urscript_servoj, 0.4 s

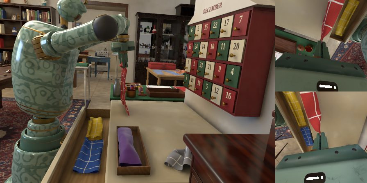R joints 121 36 -84 116 143 -120 28, 472 -124 1028, 14 0 -99, 99 7 14, 3. L joints 127 32 -89 116 143 -113 36, 461 96 1030, 13 0 -99, -99 -8 -13, 3. Torso joints 224. Base. Camera 413 -1162 1118, 12 97 -21, 99 -11 6
servoj([2.1200, 0.6299, -1.4615, 2.0283, 2.4895, -2.0864, 0.4919]) # right
rq_move(249) # right
servoj([2.2122, 0.5505, -1.5478, 2.0168, 2.4874, -1.9724, 0.6291]) # left
rq_move(249) # left
set_torso([0.224])
set_base([0.000, 0.000, 0.0000])

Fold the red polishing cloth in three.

servoj([2.2092, 0.6457, -1.4813, 2.0105, 2.5764, -2.1071, 0.5418]) # right
rq_move(245) # right
servoj([2.2448, 0.5291, -1.5237, 1.9727, 2.5424, -2.0140, 0.5532]) # left
rq_move(255) # left
